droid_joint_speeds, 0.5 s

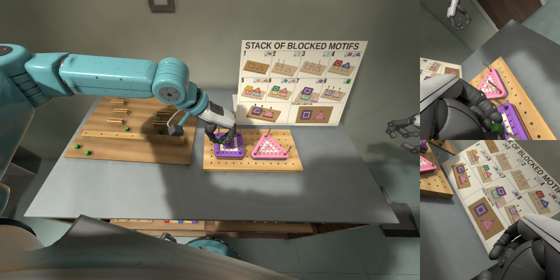R joints 79 71 -76 70 123 -56 -60, 556 -452 121, 8 9 -99, 71 69 12, 9, tips 18 30 107, 18 64 107, 7 43 74. L joints 93 42 -93 119 76 -50 10, 435 57 126, 0 1 -100, -36 93 1, 8, tips 15 -35 124, 24 -60 125, 6 -58 126. Torso joints 257. Base. Head 14 55. Camera 158 17 521, 56 14 -82, 24 -97 0

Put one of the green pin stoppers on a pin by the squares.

[0.00, 0.00, 0.00, 0.00, 0.00, 0.00, 0.00, 0.90, 0.000, 0.000, 0.000, 0.000, 0.000, 0.000, 0.000, 0.000, 0.000, -0.04, 0.00, -0.02, 0.00, -0.05, 0.03, 0.01, 1.00, 0.000, 0.000, 0.000, 0.000, 0.000, 0.000, 0.000, 0.000, 0.000, 0.000, 0.000, 0.000, 0.000, 0.00, 0.00]
